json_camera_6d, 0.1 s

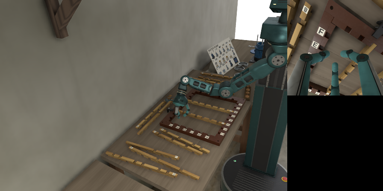R 255 134 1633, 9 87 49, 59 -44 68, 35, tips 0 -26 152, 22 13 152, -22 13 152. Base. Camera 1072, -12 -84 -52
{"arm": {"position": [0.255, 0.134, 1.633], "rotation": [-0.805, -0.222, 0.550, 0.586, -0.443, 0.679], "gripper": 0.035, "thumb": [0.000, -0.026, 0.152], "index": [0.022, 0.013, 0.152], "middle": [-0.022, 0.013, 0.152]}, "base": [0.000, 0.000, 0.000]}

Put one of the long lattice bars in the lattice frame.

{"arm": {"position": [0.255, 0.133, 1.633], "rotation": [-0.805, -0.223, 0.551, 0.586, -0.445, 0.677], "gripper": 0.035, "thumb": [0.000, -0.026, 0.152], "index": [0.023, 0.013, 0.152], "middle": [-0.023, 0.013, 0.152]}, "base": [0.061, 0.000, 0.000]}
